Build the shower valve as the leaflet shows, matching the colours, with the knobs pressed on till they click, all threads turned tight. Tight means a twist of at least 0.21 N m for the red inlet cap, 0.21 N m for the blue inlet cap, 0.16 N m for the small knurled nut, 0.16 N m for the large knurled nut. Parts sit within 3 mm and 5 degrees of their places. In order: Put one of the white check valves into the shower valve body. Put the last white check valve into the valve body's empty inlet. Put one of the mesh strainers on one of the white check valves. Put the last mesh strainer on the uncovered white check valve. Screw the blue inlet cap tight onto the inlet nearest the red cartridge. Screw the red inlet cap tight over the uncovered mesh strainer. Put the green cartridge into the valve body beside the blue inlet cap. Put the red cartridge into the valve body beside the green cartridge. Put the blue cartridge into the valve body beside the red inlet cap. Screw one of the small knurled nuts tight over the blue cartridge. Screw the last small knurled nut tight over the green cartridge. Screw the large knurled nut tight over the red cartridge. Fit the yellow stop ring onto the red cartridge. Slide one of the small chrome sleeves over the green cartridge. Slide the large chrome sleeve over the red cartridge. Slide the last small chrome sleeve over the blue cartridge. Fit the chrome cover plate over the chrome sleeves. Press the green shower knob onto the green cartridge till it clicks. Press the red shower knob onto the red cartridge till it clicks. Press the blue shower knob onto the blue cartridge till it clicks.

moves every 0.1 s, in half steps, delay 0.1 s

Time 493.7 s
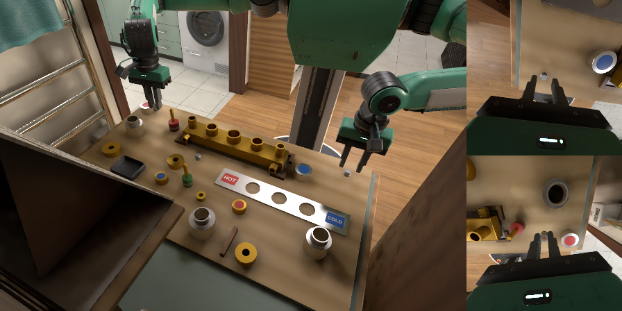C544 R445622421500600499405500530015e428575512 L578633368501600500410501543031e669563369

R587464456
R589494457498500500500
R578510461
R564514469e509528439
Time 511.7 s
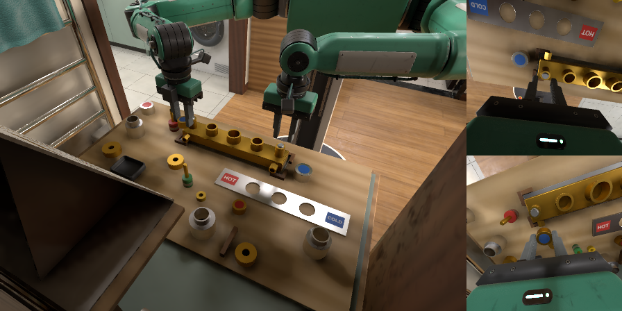C544 R469618400499600499594500466032e429578483 L533616377501600500409501542026e625555369

R520500550502420500500
R511502530500444500500
R506502513500472498500
hold
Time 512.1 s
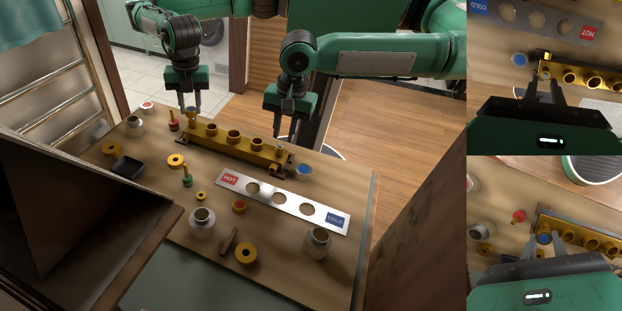C544 R471619407500600500600500510032e428577489 L533616377501600500409501542026e625555369

R504498501
hold
hold
hold
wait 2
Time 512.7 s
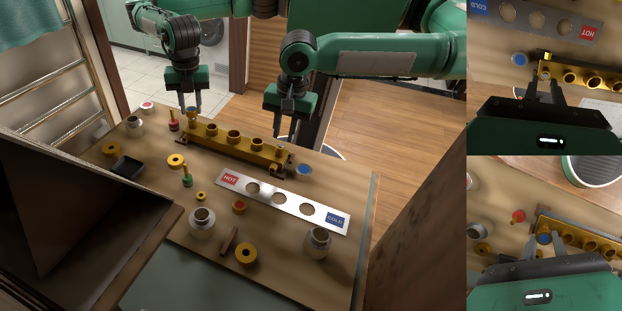C544 R471619407501600500600499509032e428578489 L533616377501600500409501542026e625555369

R502496502500498502500
hold
R502498500500500500500
hold
hold
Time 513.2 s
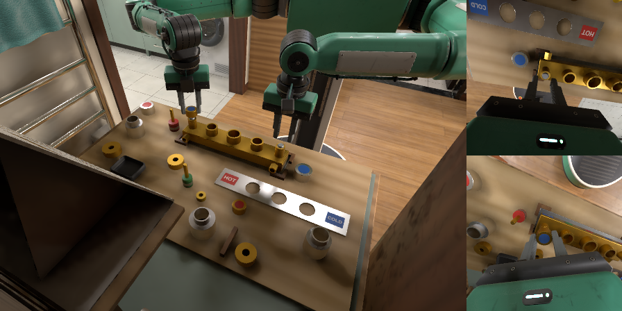C544 R471619407500600500599500510032e428578489 L533616377501600500409501542026e625555369

R502504502500500502500
R502510502
R502512502
R502508500
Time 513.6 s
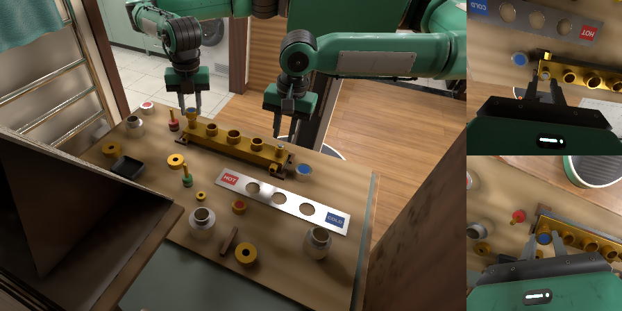C544 R471621407499600500599501510032e428578489 L533616377501600500409501542026e625555369

R502506500
R502506500
hold
R504498503
